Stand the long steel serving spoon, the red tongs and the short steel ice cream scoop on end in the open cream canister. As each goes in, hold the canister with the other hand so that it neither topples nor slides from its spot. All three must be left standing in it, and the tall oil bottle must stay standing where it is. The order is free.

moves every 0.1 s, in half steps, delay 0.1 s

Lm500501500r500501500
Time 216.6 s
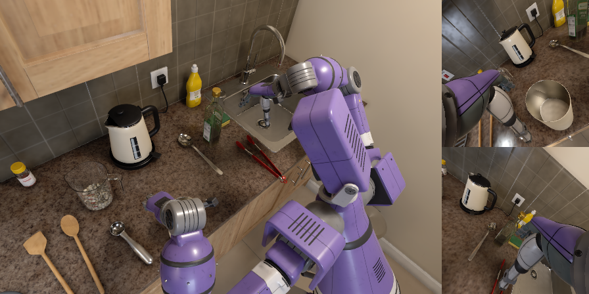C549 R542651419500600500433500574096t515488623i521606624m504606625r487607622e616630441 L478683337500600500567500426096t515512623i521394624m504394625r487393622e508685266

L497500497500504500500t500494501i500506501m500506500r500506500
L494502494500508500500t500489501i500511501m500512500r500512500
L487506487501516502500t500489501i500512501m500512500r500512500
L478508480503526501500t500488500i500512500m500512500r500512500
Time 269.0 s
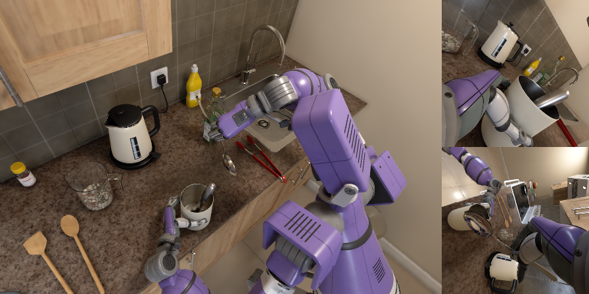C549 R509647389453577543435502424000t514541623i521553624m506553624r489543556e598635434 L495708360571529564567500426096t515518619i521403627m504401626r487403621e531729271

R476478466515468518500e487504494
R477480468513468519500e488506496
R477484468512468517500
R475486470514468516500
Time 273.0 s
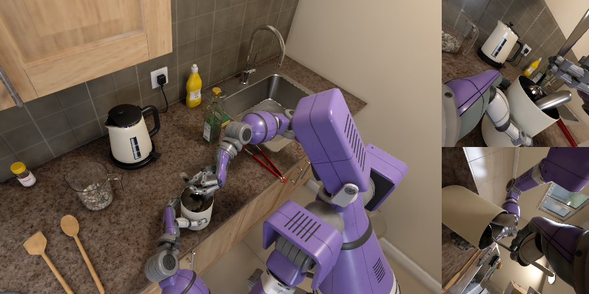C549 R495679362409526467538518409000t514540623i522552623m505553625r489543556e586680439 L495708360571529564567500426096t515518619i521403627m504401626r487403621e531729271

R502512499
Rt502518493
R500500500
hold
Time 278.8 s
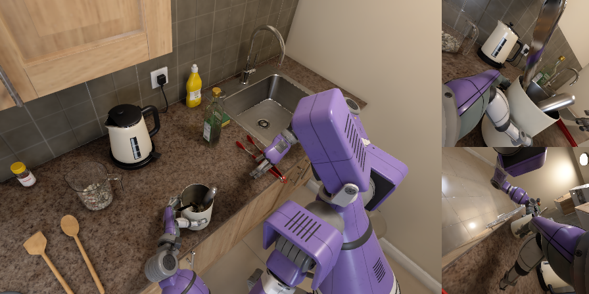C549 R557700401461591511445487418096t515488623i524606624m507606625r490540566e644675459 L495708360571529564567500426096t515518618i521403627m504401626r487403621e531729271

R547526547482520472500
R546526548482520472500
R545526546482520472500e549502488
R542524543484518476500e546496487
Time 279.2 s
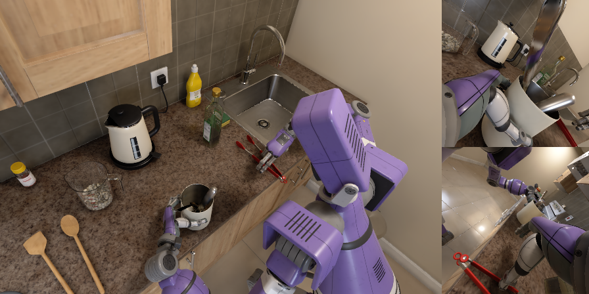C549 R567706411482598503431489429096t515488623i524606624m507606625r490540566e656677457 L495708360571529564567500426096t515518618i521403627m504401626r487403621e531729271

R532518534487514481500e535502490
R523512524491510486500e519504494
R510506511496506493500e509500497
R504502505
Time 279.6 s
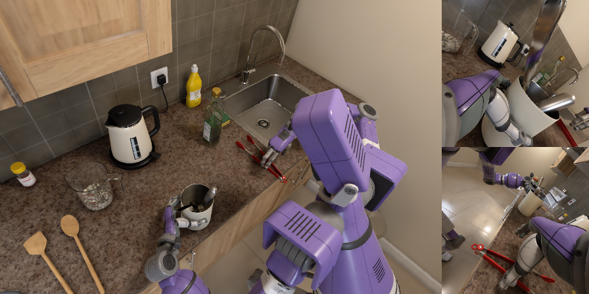C549 R574709418494600495423492436096t515488623i524606624m507606625r490540566e663678455 L495708360571529564567500426096t515518618i521403627m504401626r487403621e531729271

hold
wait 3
Ri499500500m499500500r500499505
Ri498500500r499502527
Ri498500500m498500500r498528551
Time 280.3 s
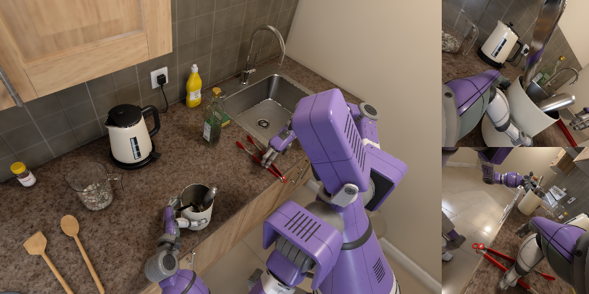C549 R574709418494600495423492437096t515488623i524606624m506606625r490540567e664677455 L495708360571529564567500426096t515518618i521403627m504401626r487403621e531729271

Ri498500500r498557550
Rr499558529
Rr499542505
hold
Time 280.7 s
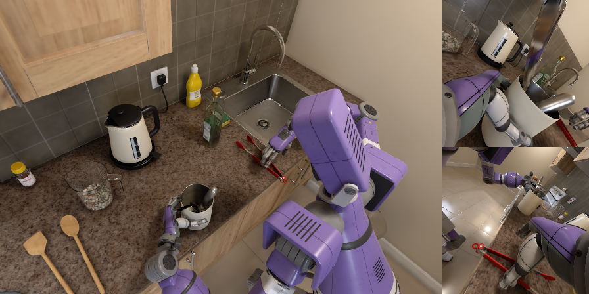C549 R574709418494600495423492437096t515488623i521606624m505606625r488587624e664677455 L495708360571529564567500426096t515518618i521403627m504401626r487403621e531729271

Rr500509498
hold
Rr500502500
Lt501498501
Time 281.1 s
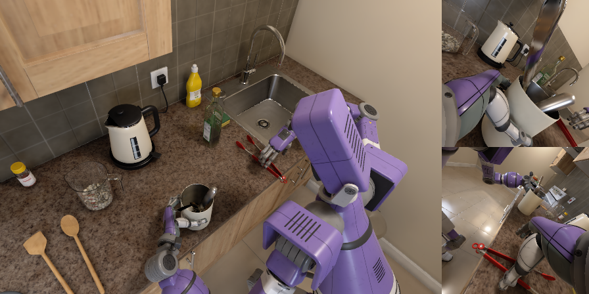C549 R574709418494600495423492437096t515488623i521606624m504606625r488607622e664677455 L495708360571529564567500426096t516518619i521403627m504401626r487403621e531729271

hold
hold
hold
hold
hold
hold
Lt500499501
hold
hold
hold
Lt500498500
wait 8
R500504500t500510502i500495501m500495500r500495500
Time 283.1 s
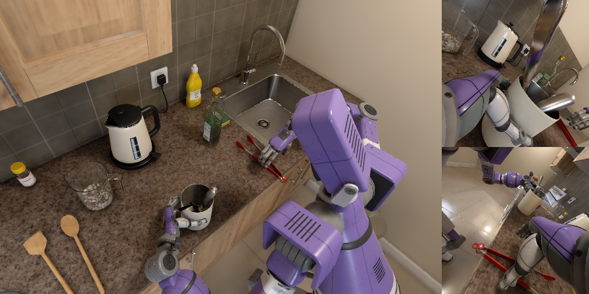C549 R574709418494600495423492437096t515488623i521606624m504606625r487607622e664677455 L495708360571529564567500426096t516518619i521403627m504401626r487403621e531729271

R501510502499500498500
R501516502t500509501i500495501m500495500r500495500
R501520502t500505500i500494500m499495500r500495500
R501524502t500504500m499495500r500495500
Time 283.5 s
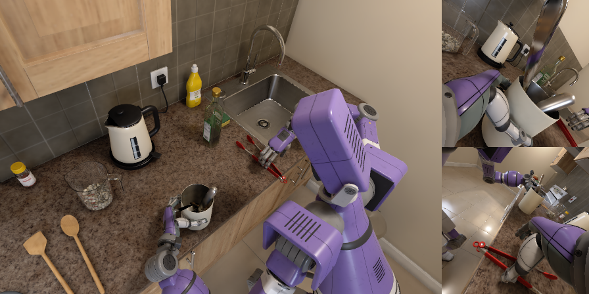C549 R574712418495600495423493437088t515498625i521600625m505601625r488602622e664678455 L495708360571529564567500426096t516518619i521403627m504401626r487403621e531729271

R501526504t500505500i500496500m500495500r500495500
R499528504t500505500i500495500m500495500r500495500
R501528502t500505500i500495500m500495500r500495500
R501530502t500505500m500495500r500495500
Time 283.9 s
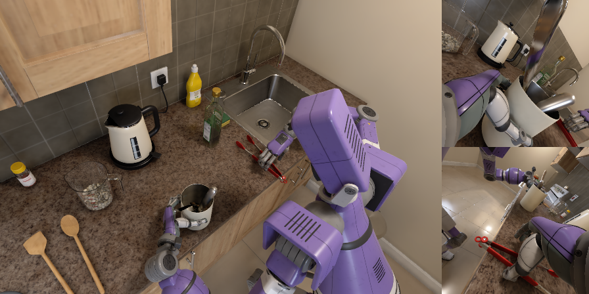C549 R574717419495600495423493437075t515503624i521593626m504594625r488595622e665680455 L495708360571529564567500426096t516518619i521403627m504401626r487403621e531729271

R500530500t500505500i500495500m500495500r500495500
R500522500t500504500i500495500m500495500r500495500
R500514500t500504500i500495500m500495500r500495500
R500508500t500504500i500495500m500495500r500495500
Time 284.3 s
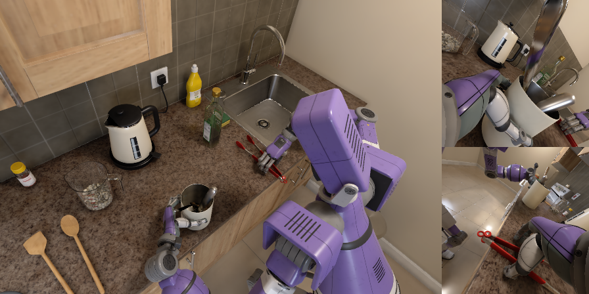C549 R574723419495600495423493437064t515509624i521587625m504588625r488589622e665682454 L495708360571529564567500426096t516518619i521403627m504401626r487403621e531729271

Rt500504500i500495500m500495500r500495500
Rt500504500i500495500m500495500r500495500
Rt500504500i500495500m500495500r500495500
Ri500495500m500495500r500495500
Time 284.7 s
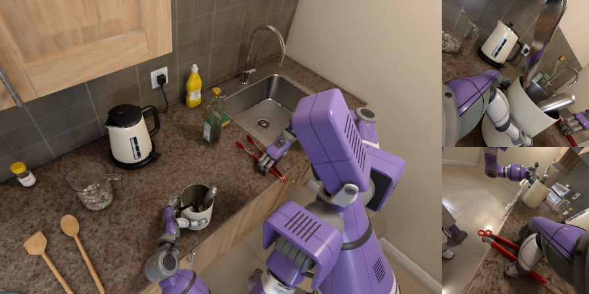C549 R574723419495600495423493437054t515513624i521581625m504582625r488583622e665683454 L495708360571529564567500426096t516518619i521403627m504401626r487403621e531729271

Rt500503500i500495500m500495500r500495500
Rt500504500i500495500m500495500r500495500
Rt500504500i500495500m500495500r500495500
Rt500504500i500495500m500495500r500495500
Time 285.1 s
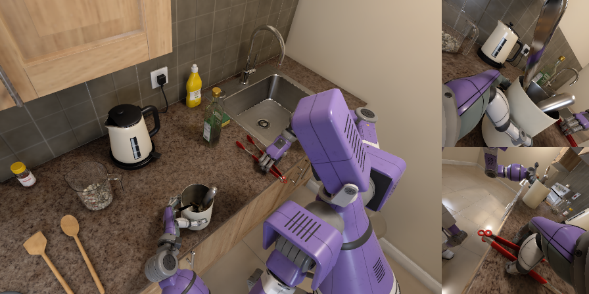C549 R574723419495600495423493437043t515517624i521575625m504576625r488576622e665683454 L495708360571529564567500426096t516518619i521403627m504401626r487403621e531729271

Rt500504500i500495500m500495500r500495500
Rt500504500i500495500m500495500r500495500
Rt500504500i500495500m500495500r499500500
Rt500504500i500495500m500495500r500501500
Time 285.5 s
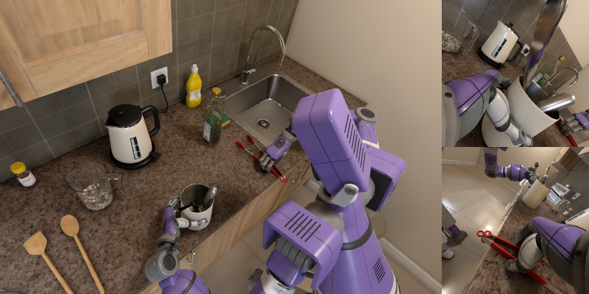C549 R574723419495600495423493437033t515522624i521568625m504570625r488571622e665683454 L495708360571529564567500426096t516518619i521403627m504401626r487403621e531729271

Rt500500499i500495500m500499500
Rt501510498i500494499m500497499r500498500
Rt502526492i500487495m500492497r500496499
Rt504540484i499480491m500488495r500494499
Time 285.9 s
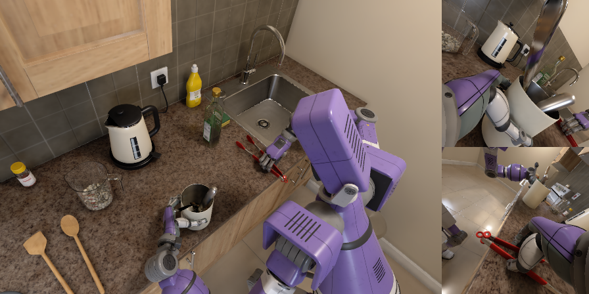C549 R574723419495600495423493437029t515523624i521565626m504568626r487572622e665683454 L495708360571529564567500426096t516518619i521403627m504401626r487403621e531729271

Rt505538483i499479491m500488495r500494499
Rt505527488i499480492m501488496
Ri500479492m501488496r500496499
R500496500i500478492m501487496r500496499
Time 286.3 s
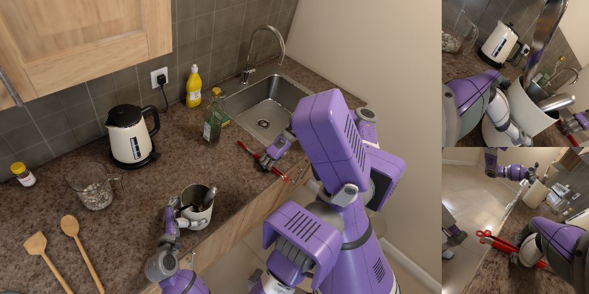C549 R574723419495600495423493437008t514538621i520560624m504562624r487566621e665683454 L495708360571529564567500426096t516518619i521403627m504401626r487403621e531729271

R500488500t504519492i498484494m500491497r500498500
R497476499t503519492i493486494m500493497
R492458496497502499500t504523490r501498500
R484442491491506499500t505519493i498487495m500494497
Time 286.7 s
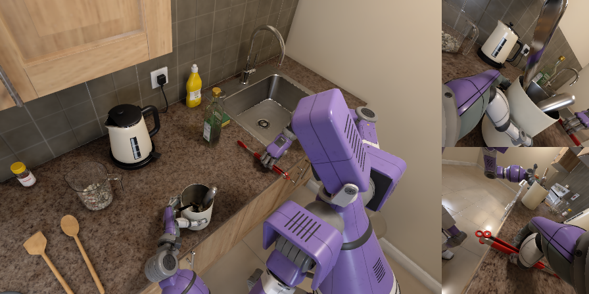C549 R574720419495600495423493437008t514536622i521558624m504560624r487564621e665682454 L495708360571529564567500426096t516518619i521403627m504401626r487403621e531729271

R468430481484510497500t505520492r500498500e465476514
R456428470477514495500t505524490i500484493m500493497r500498500 Lt499498501
R444424464471518495500t505528487i500481491m500492497r500498500
R439426461469518496500t505529485i499479490m500492496r500497499
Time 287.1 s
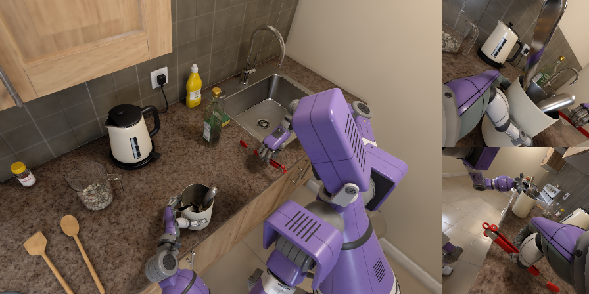C549 R567705413497598482417488445008t516536622i520559624m504559624r488561620e658678457 L495708360571529564567500426096t515518619i521403627m504401626r487403621e531728271

R436424460469518496500r500497499
R438424460468520494500t503533484i494478490m501488495
R438424460466520494500t504533484m501486495e442470504
R438424460467520496500
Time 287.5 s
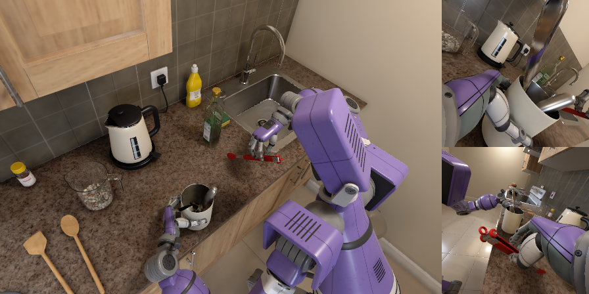C549 R554689404498592460410481461008t514536622i524556624m504561625r488558619e643674459 L495708360571529564567500426096t515518619i521403627m504401626r487403621e531728271

R438424460467520496500t509533484i498477489m500487494r500499500
R440426459469520496500 Lt500498501
R440428459469520496500
R438426460467520496500
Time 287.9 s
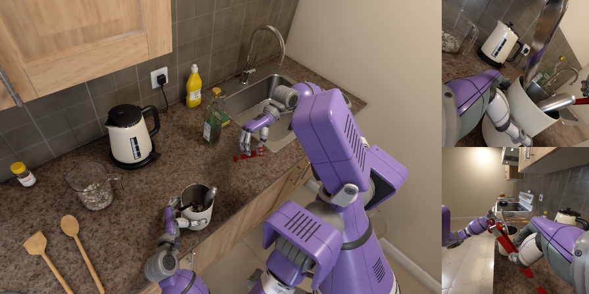C549 R541672394495580440405478479007t516536623i521558625m504558624r488557619e631668458 L495708360571530564567500426096t515518619i521403627m504401626r487403621e531729271

R440428459466520494500e449464485
R440428459468520494500e452456482
R439428457469520496500e455452479
R440428459467520496500
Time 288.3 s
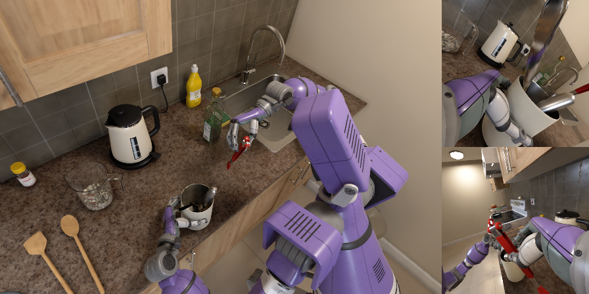C549 R527656384489564424402481498007t516536623i521558625m504558624r488557619e619660455 L495708360571530564567500426096t515518619i521403627m504401626r487403621e531729271

R441438461467520496500
R439444461469520496500
R436454460466520494500
R434464461466522494500t505532483m501490495r500499500e467448465
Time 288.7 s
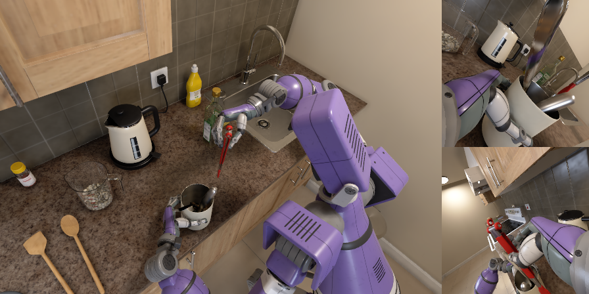C549 R514643375480546413402487515007t516536623i521558625m504558624r488557619e610651450 L495708360571529564567500426096t515518619i521403627m504401626r487403621e531729271

R435474463468522494500e470442460
R435476465469520496500e472438453
R439478468469520496500
R444480470473518496500
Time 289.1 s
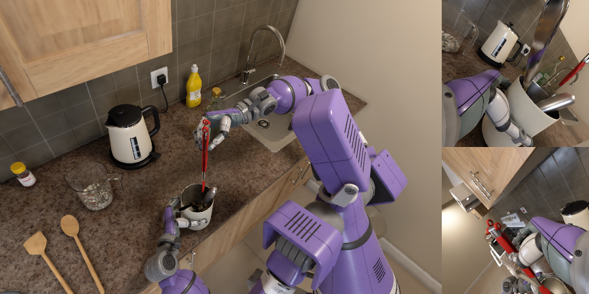C549 R500636366469526408405497531007t516536623i521558625m505558624r488556619e603641441 L495708360571529564567500426096t515518619i521403627m504401626r487403621e531729271

R461484477480514496500
R475490487487510498500t505532484i498475488r500499500
R489494497
hold
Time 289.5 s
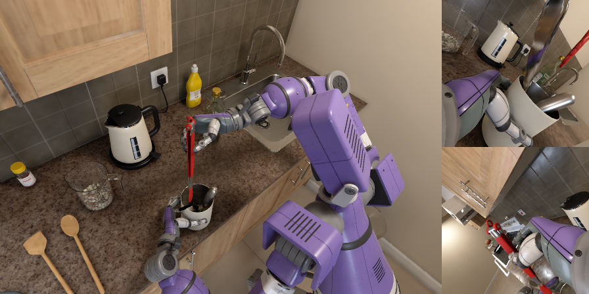C549 R493633361462515409408504539007t516536623i521558625m505558624r488555619e600628430 L495708360571529564567500426096t515518619i521403627m504401626r487403621e531729271

L501500502
hold
R500500500502500499500
R500498500506498500500
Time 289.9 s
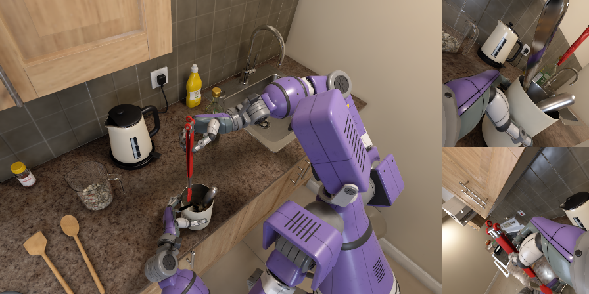C549 R492633361462515409408504539007t515536623i521558625m505558624r488555619e600626428 L495708360571529564567500426096t515518619i521403627m504401626r487403621e531729271

R498496501511496503500
R498496501520494504500
R499496498527492504500
R499500496527490506500
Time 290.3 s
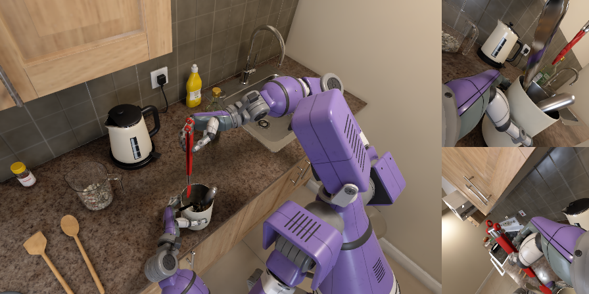C549 R492633361464524410407498536007t516536623i521558625m505558624r488555619e597632432 L495708360571529564567500426096t515518619i521403627m504401626r487403621e531729271

R499508496523492505500
R497522499516494503500
R499536498509496503500
R500546500 Lt501498500
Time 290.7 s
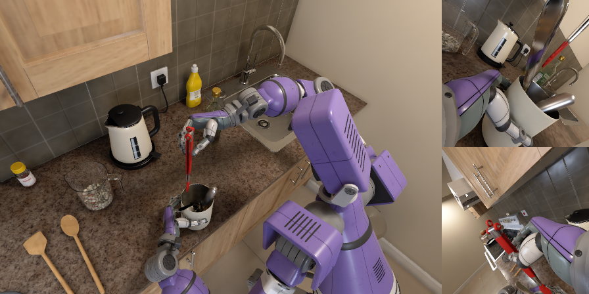C549 R492635361468536413405490531007t516536623i521558625m505558624r488555619e594638433 L495708360571529564567500426096t515518619i521403627m504401626r487403621e531729271

R500550500500500500500
R500552500
R498552501i498474487r500499500
R498556501
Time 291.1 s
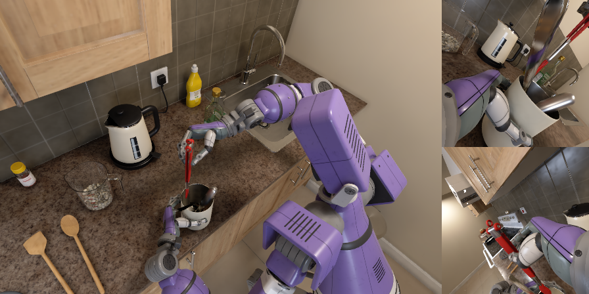C549 R492647361468537413405489530007t516536623i521558625m505558624r488555619e594639434 L495708360571529564567500426096t516518619i521403627m504401626r487403621e531729271

R498560501e496506501
R497566499e488538515 Lt500498501
R497568499e481570525
R496570501
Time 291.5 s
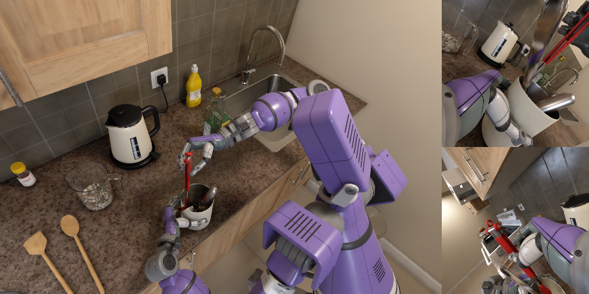C549 R491660361468537413405489530007t516536623i521558625m505558624r488554619e593642435 L495708360570529565567500426096t516518619i521403627m504401626r487403621e531729271

R496566501
R496560501
R496550499
R497536499
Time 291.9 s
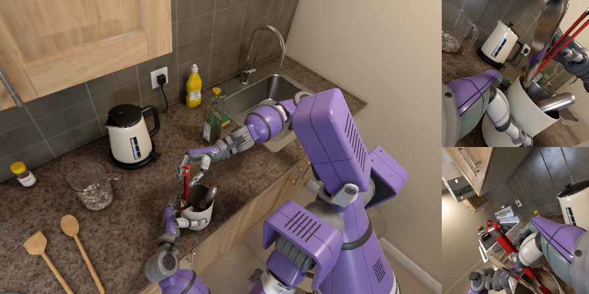C549 R490672361468537413405489530007t516536623i521558625m505558624r488554619e589659440 L495708360571529564567500426096t516518619i521403627m504401626r487403621e531728271

R500528500
R500520500
R500512500
hold
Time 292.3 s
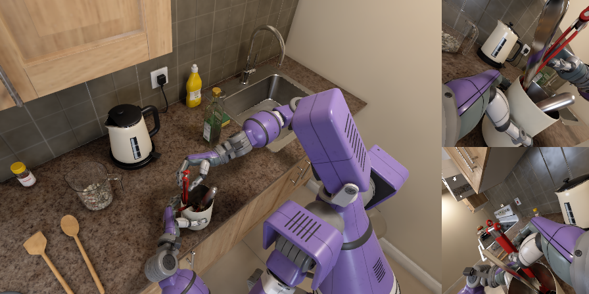C549 R490679361468537413405489530007t516536623i521558625m505558624r488554619e588666440 L495708360571529564567500426096t516518619i521403627m504401626r487403621e531728271

hold
R498506501t504528487i498476488m500492496r500499500
Rt502514496i499489496m500496499
Rt500499500i499500500m500501500r500501500
Ri499501500r500502500
Rt499499499i500502500m500502500r500503500
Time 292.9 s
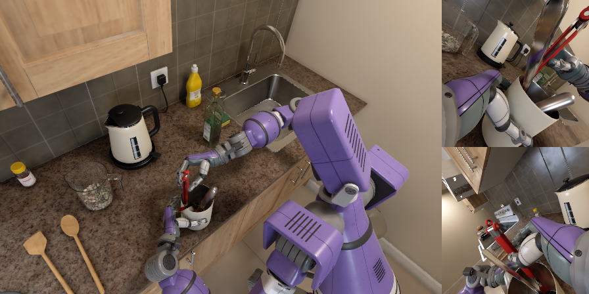C549 R490679361468537413405489530009t517534624i521559625m505558625r488554619e588667440 L495708360571529564567500426096t516518619i521403627m504401626r487403621e531728271

Rt499499500i500502500m500502500r500503500
Rt499497500i500504500m500504500r500504500 Lt499499501
Rt499491500i500510499m500511500r500511501
Rt498486500i500516499m500517500r500515502
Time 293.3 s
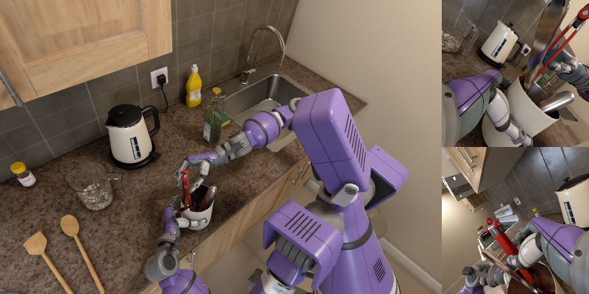C549 R490679361468537413405489530019t517529624i521563626m505562625r488557619e588667440 L495708360571529564567500426096t515518619i521403627m504401626r487403621e531728271

Rt498483500i500515499r500513502 Lt500498500
Rt499491500i500507500m499507500r500511501
Rt500498500
Rt500502500r500504500
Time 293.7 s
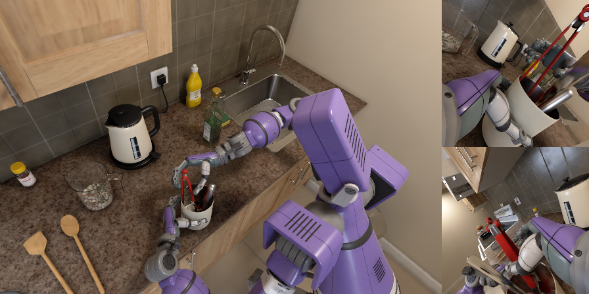C549 R490679361468537413405489530050t515514624i521579625m505579625r488573621e588667440 L495708360571529564567500426096t515518619i521403627m504401626r487403621e531728271

Rm500499500
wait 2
R504496507 Li500503501
R511490515 Lt500499500i500501500
R520484527 Lt500501500i500499500m500499500r500499500
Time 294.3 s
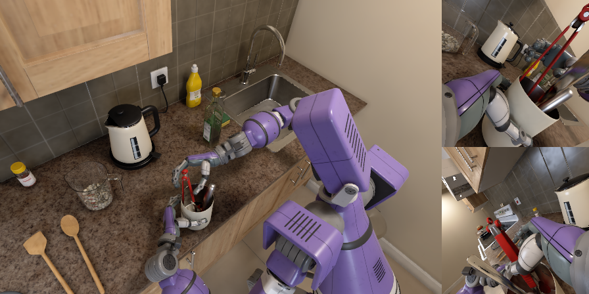C549 R490679361468537413405489530047t515516624i521577625m504577625r488577621e589667441 L495708360571529564567500426096t515518619i521403627m504401626r487403621e531729271

R525478536e537452517 Lt500502499m500498500r500498500
R531472542 Lt500503499i500499500m500497500r500497500
R537470547r500501500 L499500498t500503498i500498499m500497500r500497500
R546476550 L494496494t500508495i500486494m500490497r500493500
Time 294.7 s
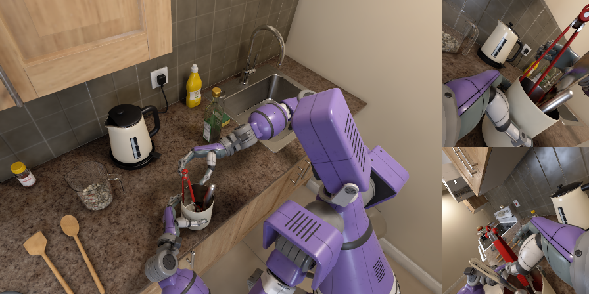C549 R495675368468537413405489530047t515516624i521577625m504577625r488577621e596658444 L495708360571529564567500426096t515520618i521401626m504399626r487401621e531728271

R554478554 L484490484t500512492i500478487m500486493r500484495
R562482553 L470480472t500511492i500476485m500482490r500484493
R563484551 L455474460i500485490r500484491
R553490539 L447468454t500501499i500496497
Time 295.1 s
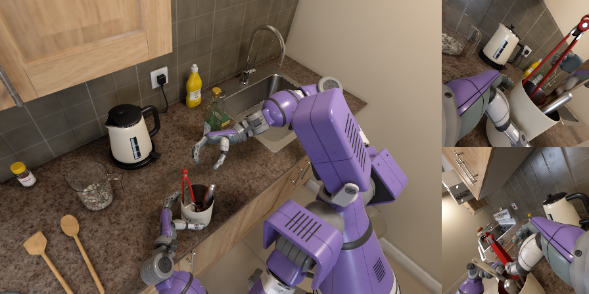C549 R506670380468537413405489530047t515516624i521577625m504577625r488578621e610643446 L492706357571529564567500426096t515532610i521382617m504385620r487387617e529727271

R535496524 L444468453t500498502
R516500511 L445468455t500498503
L450472458t500497503
L464478468t500497503
